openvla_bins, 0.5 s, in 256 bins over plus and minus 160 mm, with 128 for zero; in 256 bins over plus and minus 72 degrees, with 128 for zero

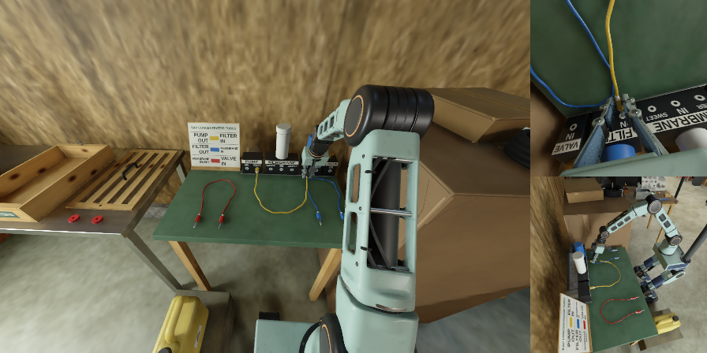R 206 -11 864, 0 49 87, -100 -2 2, 17. Base. Head 3 41. Camera 615, 0 -76 -65

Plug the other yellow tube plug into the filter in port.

128 125 130 128 128 127 1 128 128 128 128 128
